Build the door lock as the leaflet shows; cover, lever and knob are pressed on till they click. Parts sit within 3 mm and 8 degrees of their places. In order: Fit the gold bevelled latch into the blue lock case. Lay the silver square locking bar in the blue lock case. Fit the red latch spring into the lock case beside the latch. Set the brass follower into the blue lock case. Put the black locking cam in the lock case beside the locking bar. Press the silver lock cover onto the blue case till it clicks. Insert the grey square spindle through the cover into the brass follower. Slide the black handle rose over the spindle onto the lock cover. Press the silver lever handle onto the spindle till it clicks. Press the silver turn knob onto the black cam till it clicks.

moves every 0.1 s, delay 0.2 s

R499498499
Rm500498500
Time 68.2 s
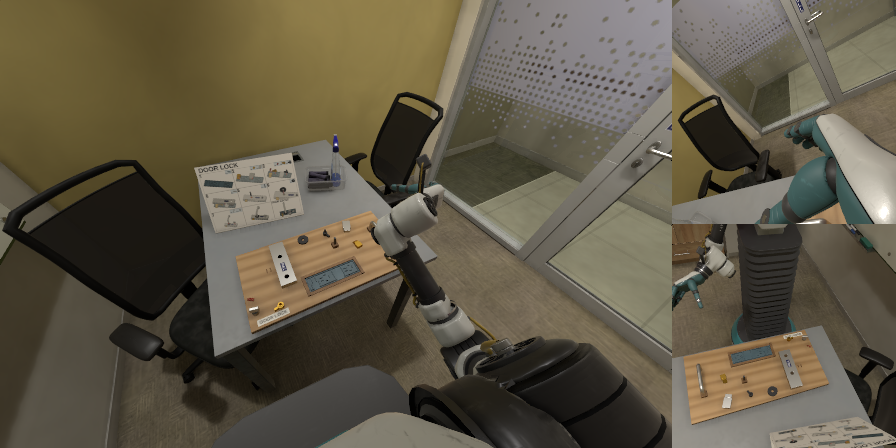C546 R553598384478541589598510519096t515488623i521606624m504606625r487607622l472604602e565625279 E477546

Ri498500500m500481499r500489501l500498501
Ri496500500m500456485r500458494l502476507
Ri495500500m502445462r502437467l506446496
Rm502459456r503450447l507439468
Ri498500500m502483469r502477457l505462455
Rl501489465
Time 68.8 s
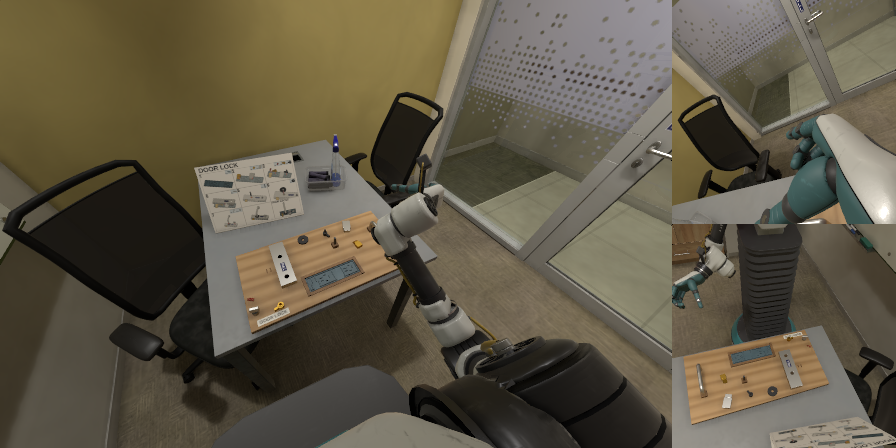C546 R553598384478541589598510519080t515488623i517606624m504561609r488562613l474577609e565625279 E477546

Rm500499494l500500486
Rm500500496r500500498l500501494
Rm500500497r500500498 B501499504
Rr500500498 B503497514
Rr500500498 B506494528
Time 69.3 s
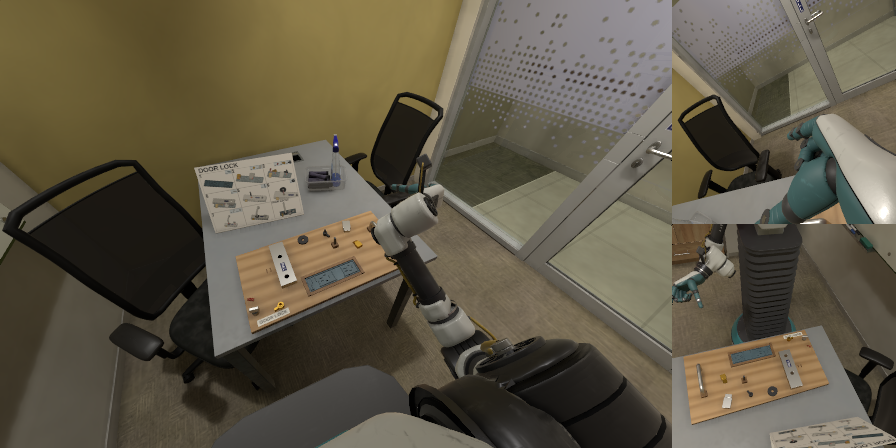C546 R553598384478541589598510519072t515488623i515605624m506544575r490539570l478539561e565625279 E477546

R499500502 B509491541
Rr500500498 B512489552
Rr500501499 B514487561
Rr500501499 B516486568
B517485573
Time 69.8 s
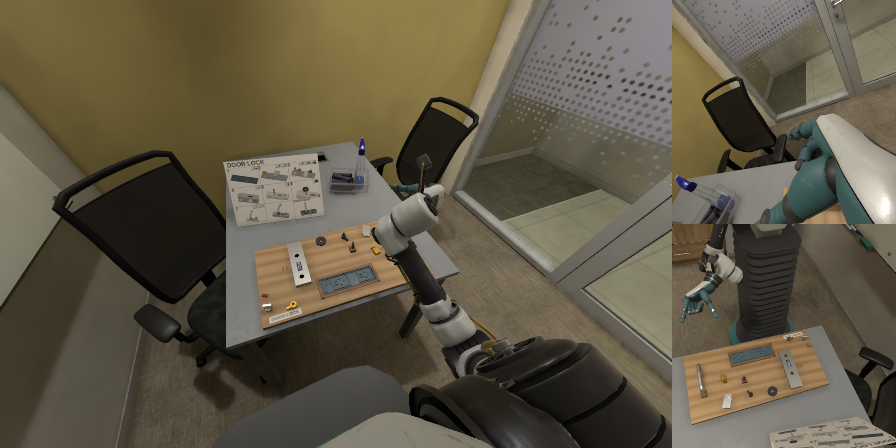C546 R554598385478541589598510519072t515488623i515606624m506544575r490539567l478539560e566625277 E477546

B517485573
B516485571
B515486566
B514488560
B511490550
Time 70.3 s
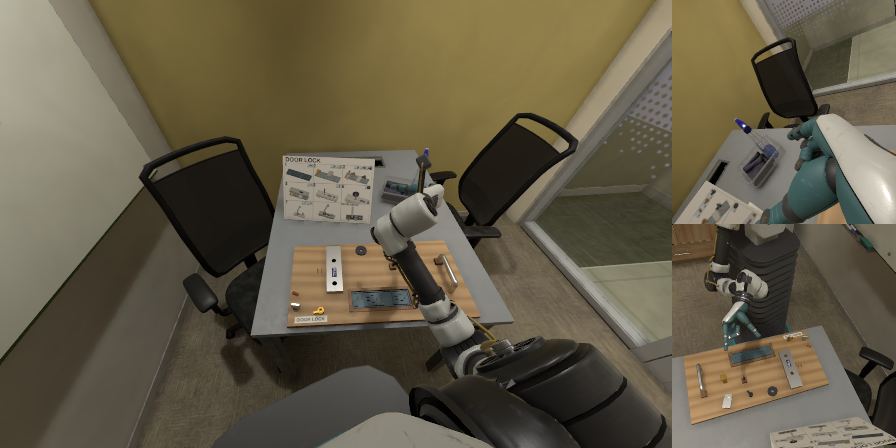C546 R553599384478541589598510519072t515488623i515606624m506544575r490540566l478539560e565625276 E477546

B509492539
B506495525
B503497512
hold
hold
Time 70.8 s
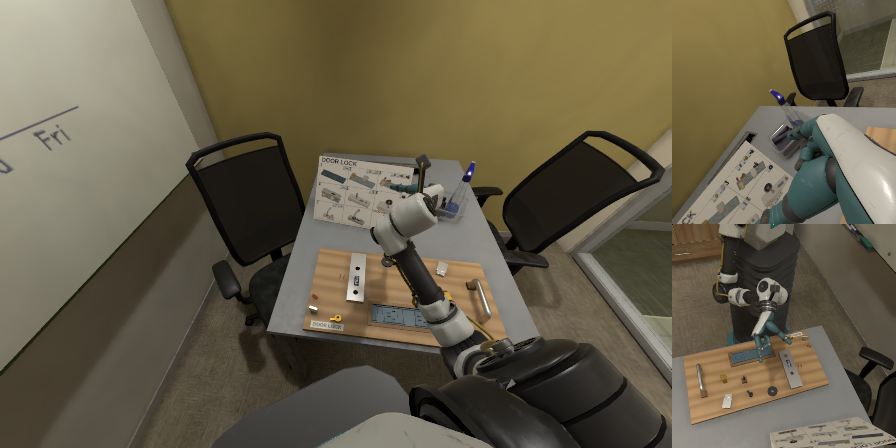C546 R553599384478541588598510519072t515488623i515606624m506544575r490540566l478539560e565625278 E477546

hold
hold
hold
R504509495498500499500t500509502i500491502
R510519488496501498500t500512501i500489501
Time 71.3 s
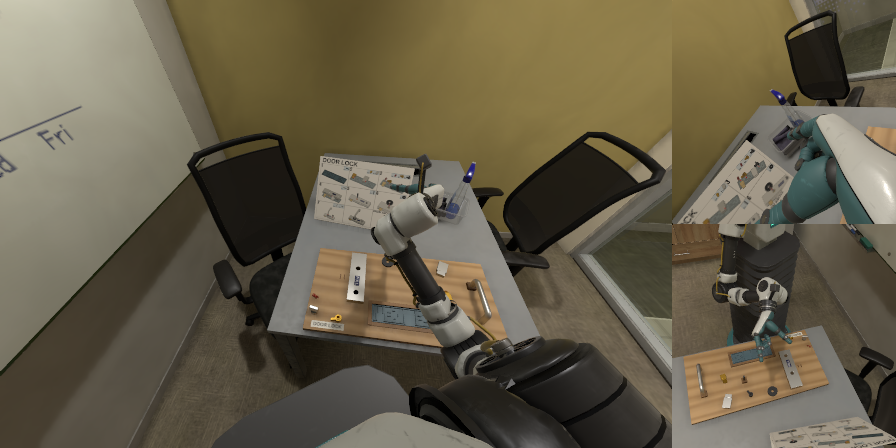C546 R553598385478541589598510519072t515488623i515606624m506544575r490540566l478539560e565625280 E477546

R517530481494502498500t500512501i500487501
R520535478493502498500t500511500i500489500
R521538477493502497500t500511500i500488500
R521539477493502497500t500511500i500488500
R522540477492502497500t500511500i500488500
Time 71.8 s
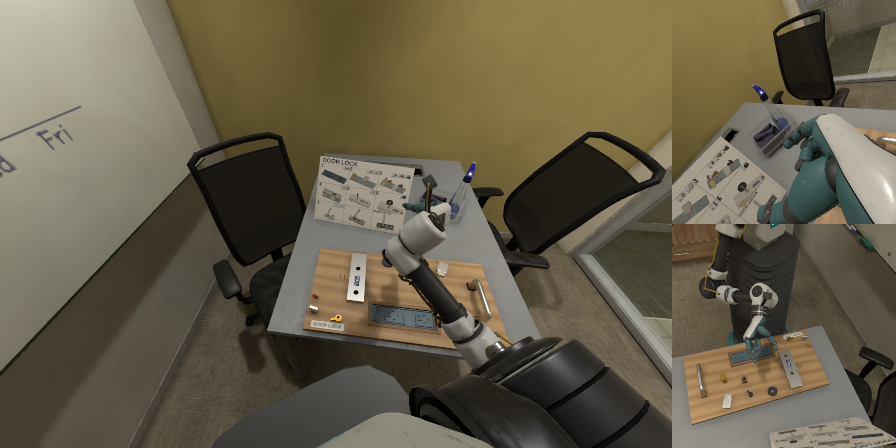C546 R561612377482549585598509516048t515504625i516588626m506544575r490540566l478539560e576623271 E477546

R522540478492502497500t500510500i500495500
R521539478492502498500t500508500i500495500
R521540478492502498500t500508499i500488498m500500499r500500499l501500499
R521540478492502497500t500501500i500498500
R521540478492502497500t501512498i501488498m500500499r500500499
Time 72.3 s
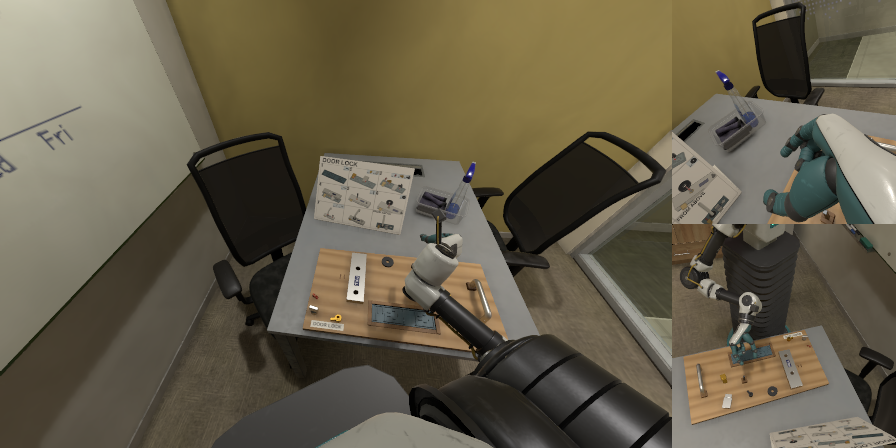C546 R572631367487560579599506512027t515518625i516576626m506544575r490540566l478539560e592615258 E477546

R521540478492502498500t500498500i500504501m500500501r500500501
R522540478492502498500m500500501r500500501
R522540479492502498500t499494501i499507501
R522540479491502497500
R521540478491502497500
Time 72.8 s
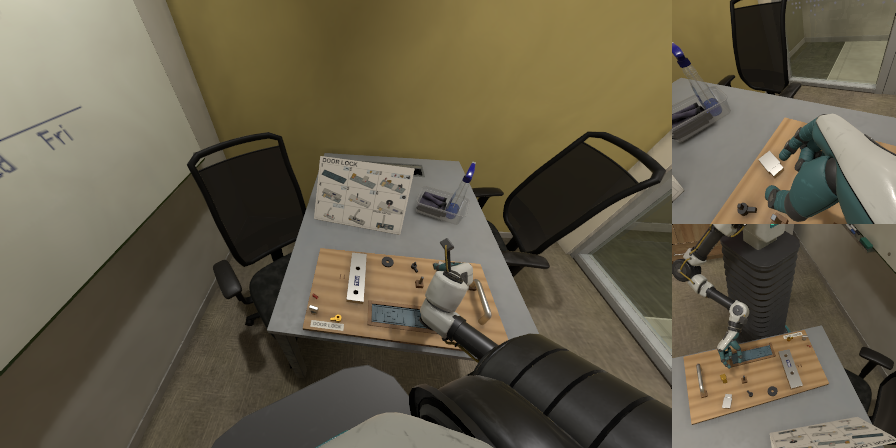C546 R585655354492571570600503508022t515521624i516572626m506544574r490540566l479539559e597610249 E477546

R520538479492501498500
R517532482494501499500
R513524487495501499500
R507512493497501499500
R501503498
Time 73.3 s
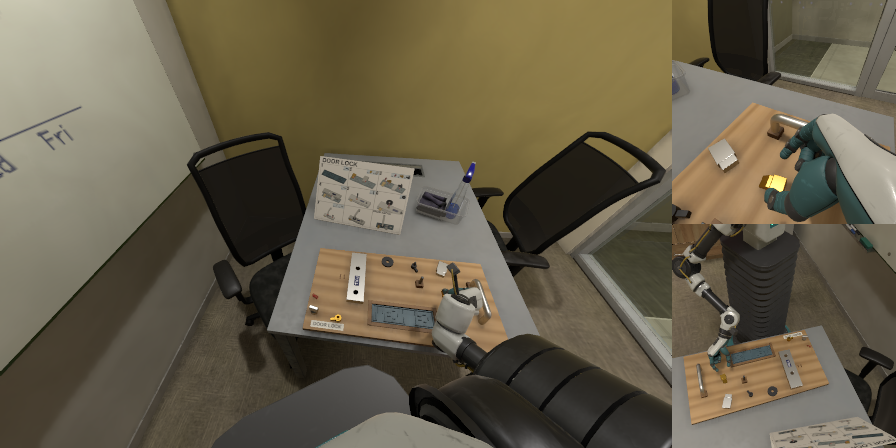C546 R596675343496580560600501505024t515520625i515573626m506544575r490540566l479539559e596610242 E477546

hold
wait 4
R498498501
hold
R498498501
hold
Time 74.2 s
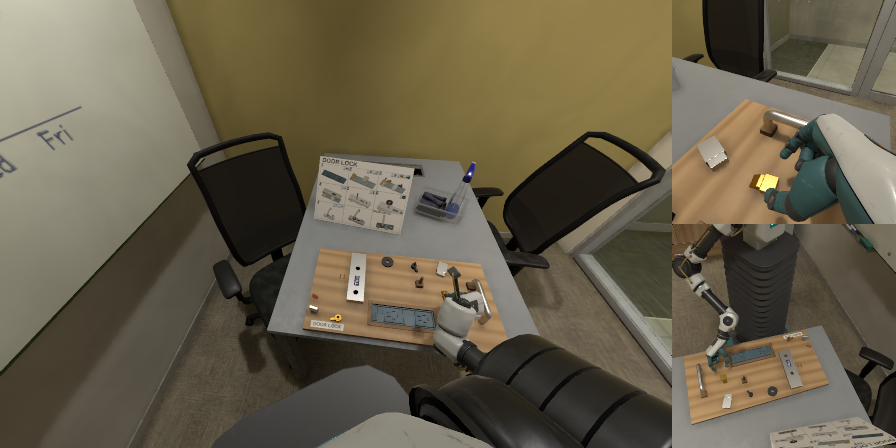C546 R597677342497581559600500504024t515520625i515573626m506544575r490540566l479539559e595611242 E477546

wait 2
R499507505
R500515509
R500520512
R500520511
R500522509
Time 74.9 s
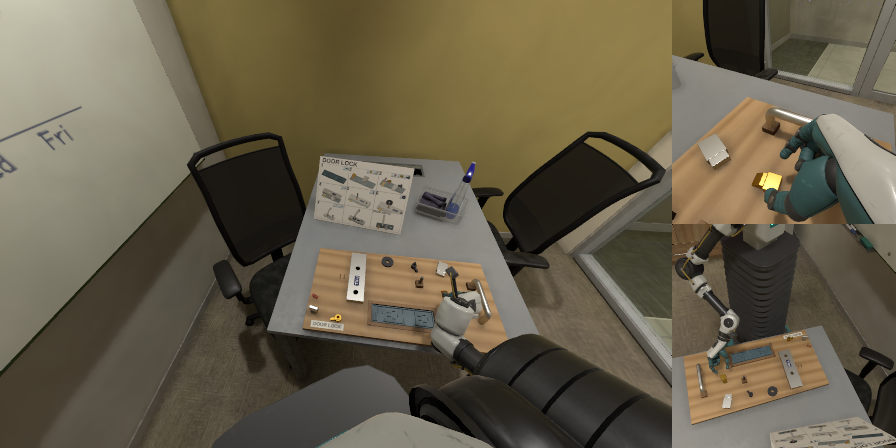C546 R597679344497581559600500504024t515520625i515573626m506544575r490540566l479539559e592614243 E477546

R499523505
R499515502
hold
hold
Rt500508500i500494500
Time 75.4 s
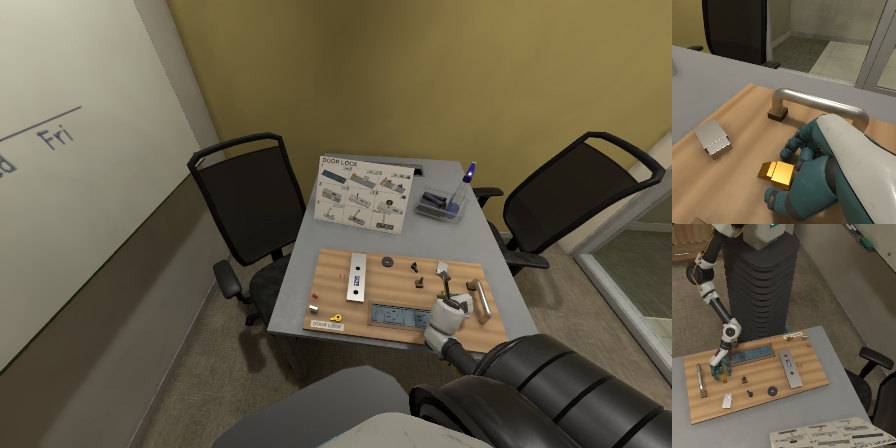C546 R597691348497581559600500504024t515520625i515573626m506544575r490540566l479539559e584621246 E477546

Rt500514500i500488500
Rt500513500i500487500
Rt500504499i500495499m500500499r500500499
Rt501509496i501490496m500500497r500500498l500500498
Rt502517494i503483494r500500497
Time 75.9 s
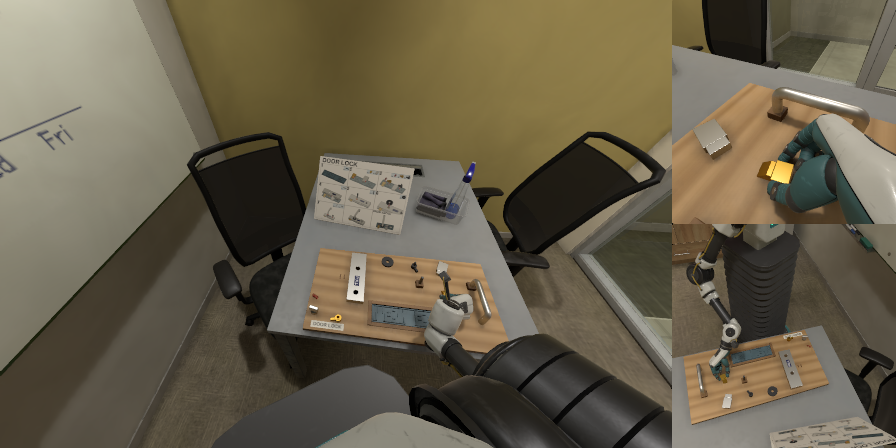C546 R597691348497581559600500504011t515529625i515566627m506544575r490540566l479539559e584621246 E477546

Rt502520493i503482493m500500497r500500497l501500497
Rt502520494i503482494m500500497r500500497
Rt502520494m500500497r500500497l501501498
Rm500500497r500500497l500500498
Rm500500497r500500497l500500498
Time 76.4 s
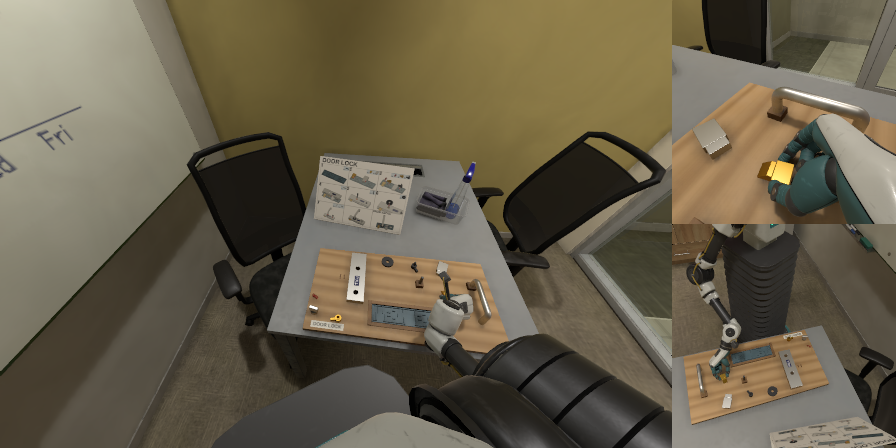C546 R597691348497581559600500504010t515529624i515564625m506544570r490540562l479539556e583621246 E477546

hold
R499495501m500500497r500501497l500501498
R499490501
R496486500497499499500m500500497l500501498
R493487499492498498500
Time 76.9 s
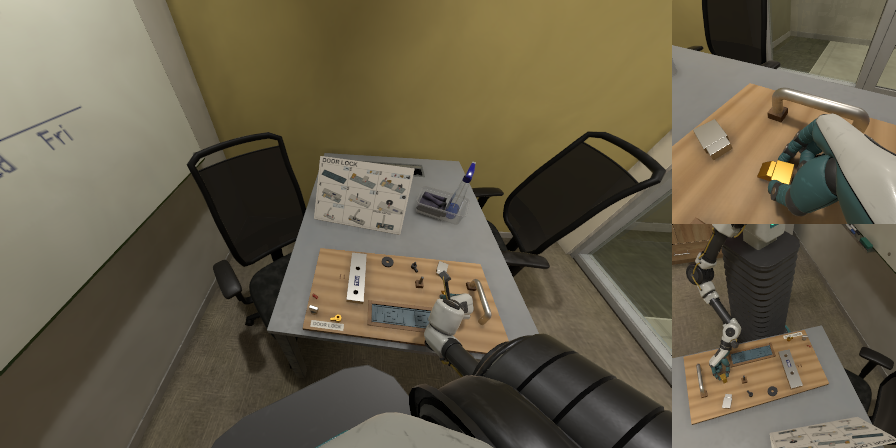C546 R597690348497581559600500504010t515529624i515565625m506544566r490540558l479540553e584621246 E477546

R489487499487495497500m500501498r500501499l500501499
R485487499484493497500
R484487499482492498500
R484488499482492499500r499501499
R484488500482491500500
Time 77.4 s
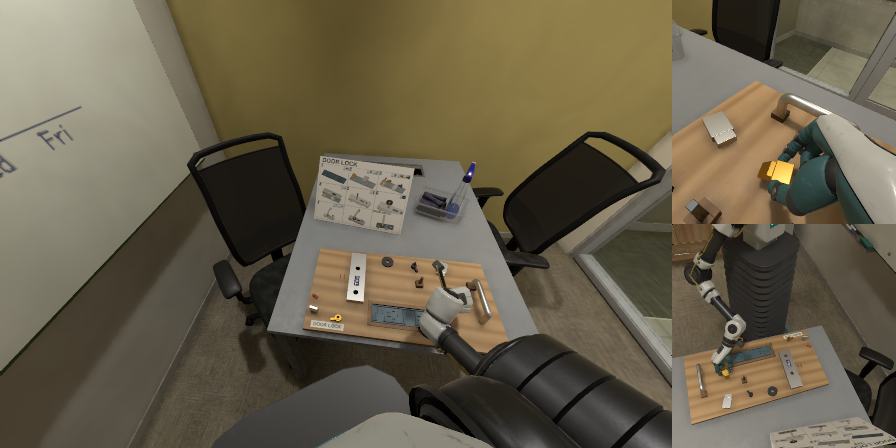C546 R593685346497591542599498512010t515529624i515565625m506545563r490541557l478541551e586619247 E477546

R484489500482490501500
R485491500483489501500
R486492499484488502500
R486493499484488503500
R486493499484488504500
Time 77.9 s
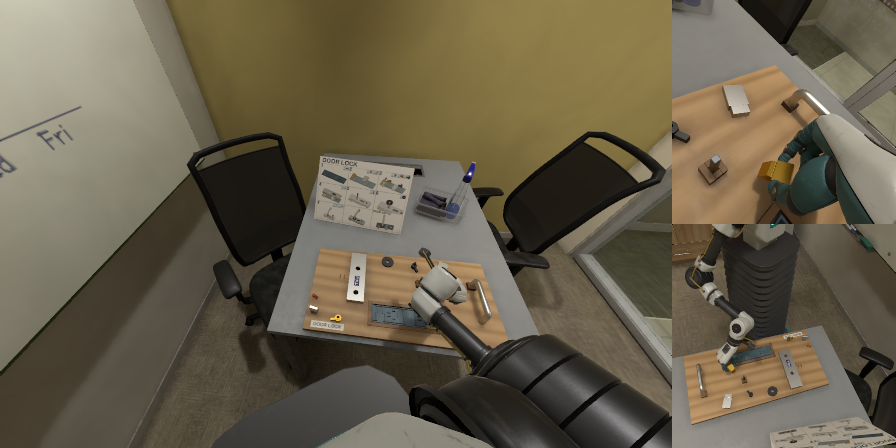C546 R585680345492599512596505529010t515529624i515565625m506545563r490542556l478542551e586619254 E477546

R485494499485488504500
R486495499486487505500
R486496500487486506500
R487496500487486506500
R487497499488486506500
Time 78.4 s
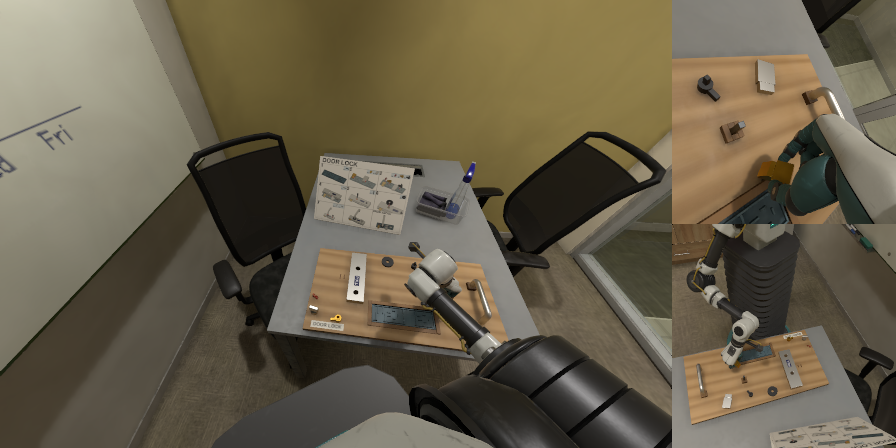C546 R578678343485597482586522546010t515529624i515565625m506545563r490542556l478542551e586619261 E477546

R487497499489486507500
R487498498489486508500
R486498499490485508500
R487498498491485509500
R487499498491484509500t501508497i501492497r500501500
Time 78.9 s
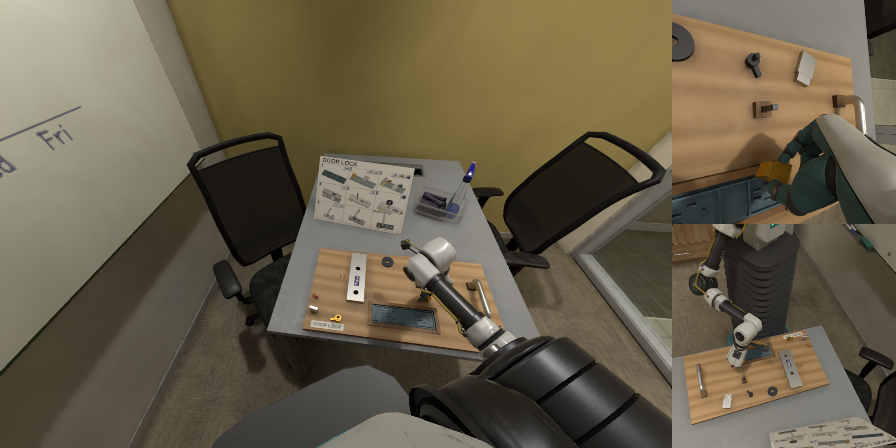C546 R572677341481589459569542559000t515537622i517557623m506545563r490542556l478542551e585618267 E477546

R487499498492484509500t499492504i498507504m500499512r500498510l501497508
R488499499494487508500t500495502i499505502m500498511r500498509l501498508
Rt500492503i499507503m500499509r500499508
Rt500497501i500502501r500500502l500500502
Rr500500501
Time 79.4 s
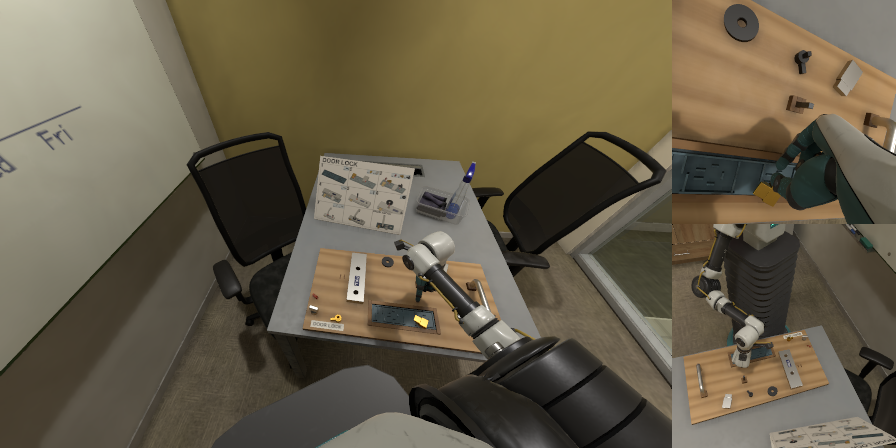C546 R566677340481580443546558567000t515538623i516557624m506543571r490540563l479539557e583618272 E477546

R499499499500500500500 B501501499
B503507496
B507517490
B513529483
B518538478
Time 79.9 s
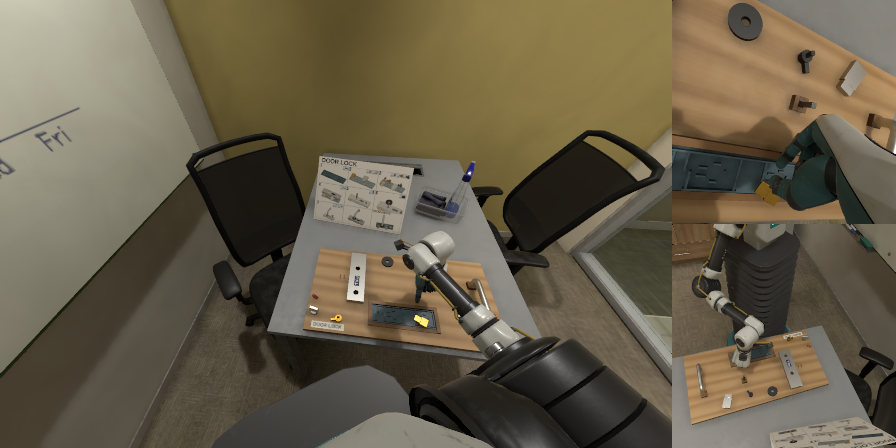C546 R565677340481579442544560567002t515535624i516559625m506543574r490540566l479539559e582618272 E477546

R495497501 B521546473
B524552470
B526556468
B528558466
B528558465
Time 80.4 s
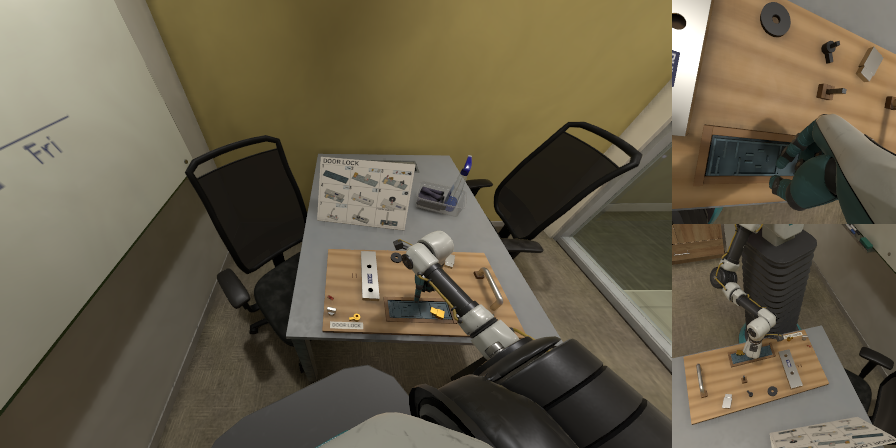C546 R565676340481579442544559567002t515535624i516559625m506543574r490540566l479539559e586618273 E477546

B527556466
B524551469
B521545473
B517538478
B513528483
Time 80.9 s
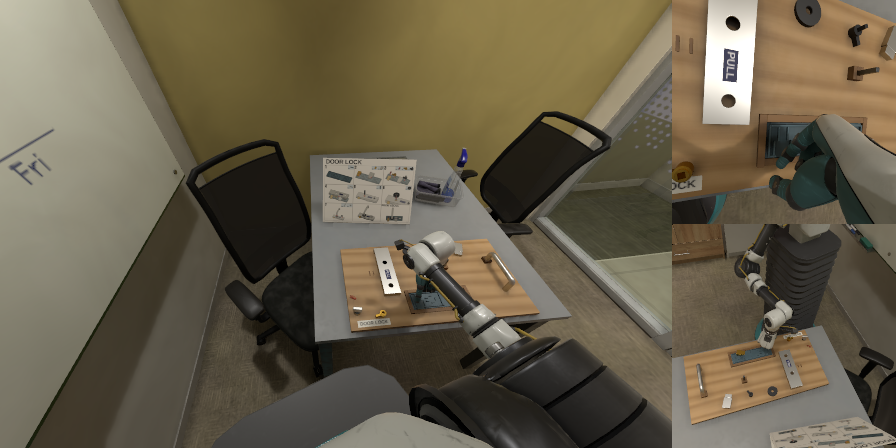C546 R567677340482579442545559567002t515535624i516559625m506543574r490540566l479539559e587618273 E477546

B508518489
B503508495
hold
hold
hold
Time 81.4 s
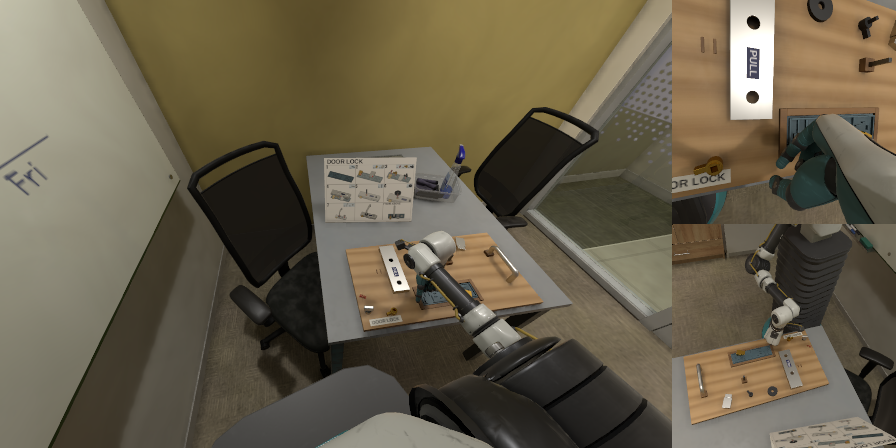C546 R567677340482579442545559567002t515535624i516559625m506543574r490540566l479539559e586618272 E477546

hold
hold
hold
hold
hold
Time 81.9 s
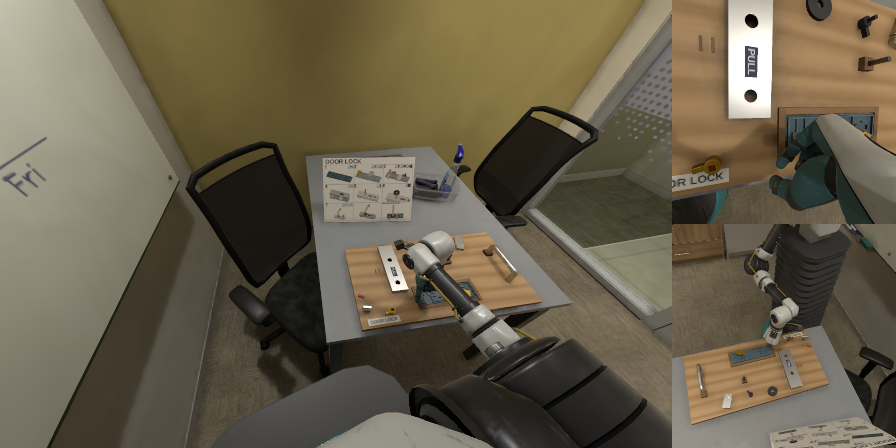C546 R566677340481579442544559567002t515535624i516559625m506543574r490540566l479539559e584618272 E477546

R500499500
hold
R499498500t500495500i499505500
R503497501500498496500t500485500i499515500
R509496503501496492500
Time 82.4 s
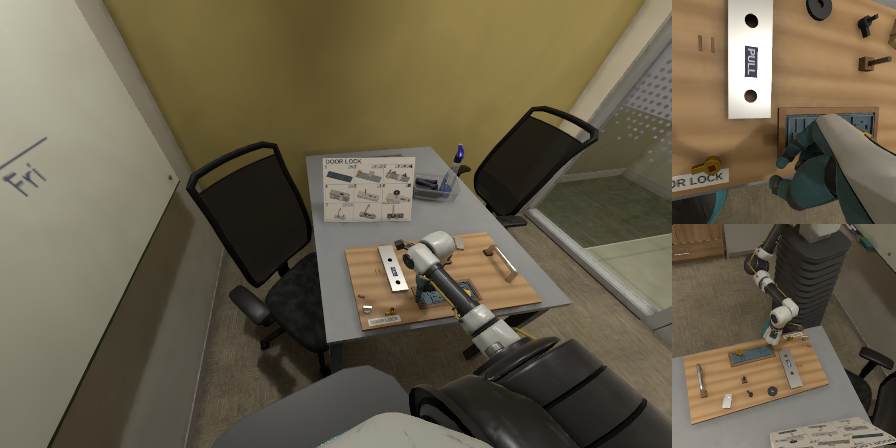C546 R566677340481579442544560567002t515535624i516559625m506543574r490540566l479539559e583618272 E477546

R515495505502493488500
R519495506503491485500
R520497506503491483500
R520498506503491483500
R520499506503490483500
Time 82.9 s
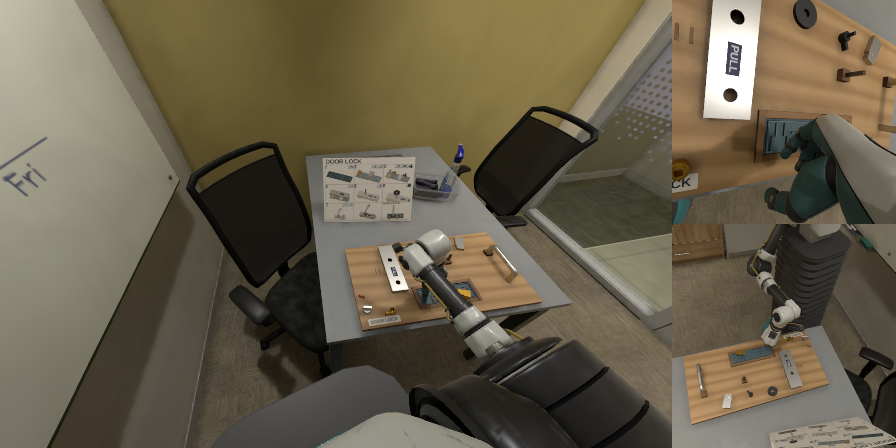C546 R574675342502583444547549573024t515520624i515574625m506543574r490540566l479539559e580620272 E477546

R521500506503490483500
R521501505503490483500
R521502505504491483500
R521503505504491483500
R521503505504490483500
